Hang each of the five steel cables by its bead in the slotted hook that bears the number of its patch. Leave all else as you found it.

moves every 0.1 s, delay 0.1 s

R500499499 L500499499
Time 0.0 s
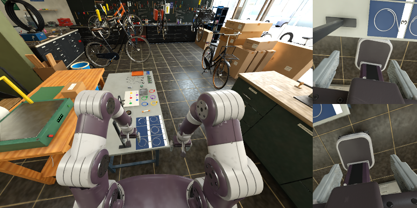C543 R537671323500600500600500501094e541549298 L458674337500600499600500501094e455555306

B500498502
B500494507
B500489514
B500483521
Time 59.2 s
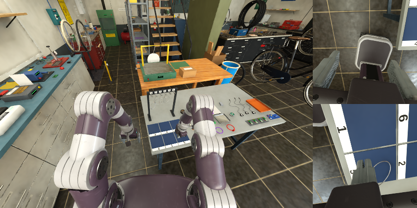C543 R547693363494600508484491598002e550572327 L458675337500600499600500501094e455555305

R493453517506531516500
R493454520507531518500
R492455523508530520500
R491455526510529521500
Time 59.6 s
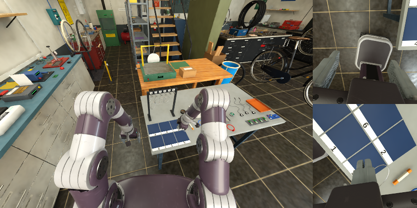C543 R544672371477594525533483593002e554560318 L458675337500600499600500501094e455555306

R491455530511528521500
R491455534512527521500
R490455539513527522500
R489456543514526522500
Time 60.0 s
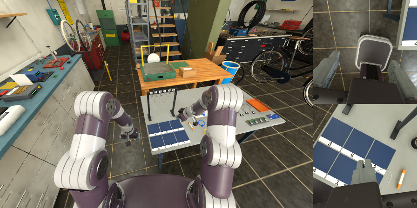C543 R540653385465578552572487568002e554554312 L458675337500600499600500501094e455555306

R489459548516526522500
R489462551517524521500
R489468553516518516500
R489475554515511511500
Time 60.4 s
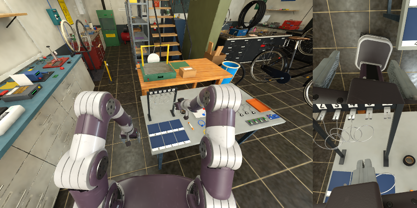C543 R536635407468552579593502536002e550557315 L458675337500600499600500501094e455555306

R491485542511505506500
R494493528507501502500
R497496513504500500500
hold
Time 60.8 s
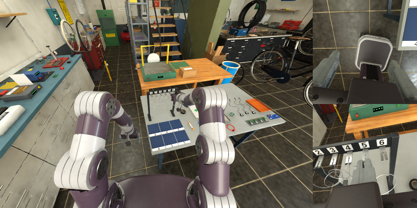C543 R532630423470539587595504531002e548563320 L458675337500600499600500501094e455555305

hold
hold
hold
hold
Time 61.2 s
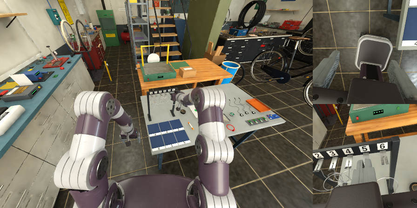C543 R532630423470538588595504531002e548563321 L458675337500600499600500501094e455555306

hold
R498498503
R497497507
R497499508
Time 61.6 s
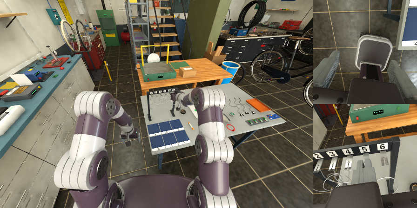C543 R532630425470538588595504531002e548564321 L458675337500600499600500501094e455555306

R498500508501500500500
R498500509
R498501509
R498501506
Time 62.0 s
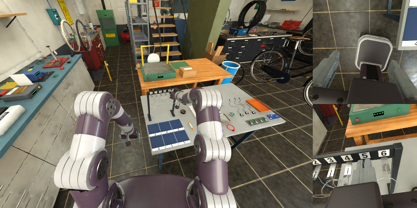C543 R531630429470538588595504531002e547567324 L458675337500600499600500501094e455555305

R499502503
hold
hold
hold
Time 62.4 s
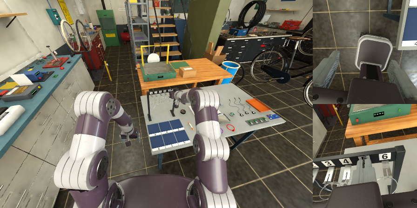C543 R530631431470537588595504531002e547568325 L458675337500600499600500501094e455555305

hold
hold
R500500499500500500514
hold
hold
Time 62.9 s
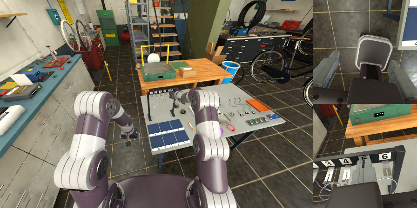C543 R530631431470537588595504531016e547568325 L458675337500600499600500501094e455555306

hold
R502497494
R505494484
R509491473
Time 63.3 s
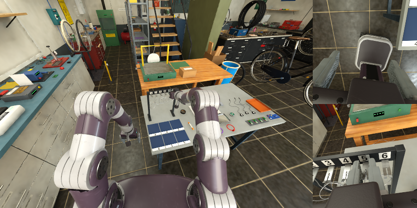C543 R531631429470537588595504531016e548566322 L458675337500600499600500501094e455555305

R512487461
R514485455499500500540
R515485453499500500540
R513488459500499500540
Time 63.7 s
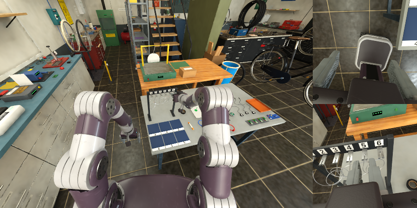C543 R537625412471538588595504530046e551554311 L458675337500600499600500501094e455555306

R509491471500499500538
R505495483
R501497493
R500499498
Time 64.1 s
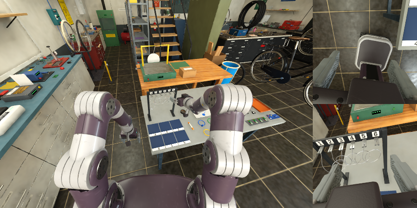C543 R540622401471537588595504530094e552549305 L458675337500600499600500501094e455555306

hold
hold
hold
hold
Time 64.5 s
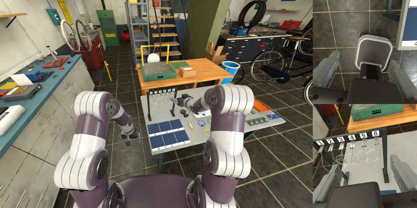C543 R540622401470538588595504531094e552549305 L458675337500600499600500501094e455555306

hold
hold
R499499498
hold
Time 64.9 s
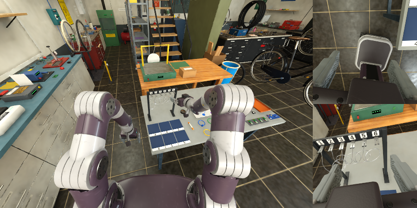C543 R540622401470538588595504531094e552549305 L458675337500600499600500501094e455555306

hold
hold
hold
hold
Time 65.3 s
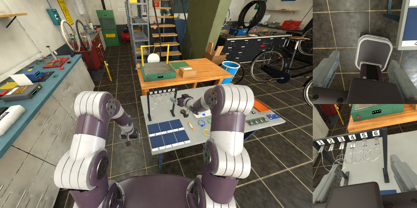C543 R540622401470538588595504531094e552549305 L458675337500600499600500501094e455555306

hold
hold
hold
hold
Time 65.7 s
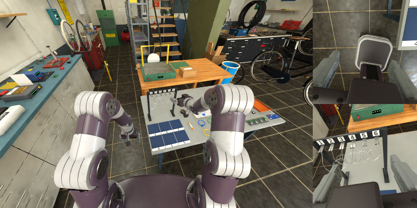C543 R540622401470538588595504531094e552549305 L458675337500600499600500501094e455555306

done
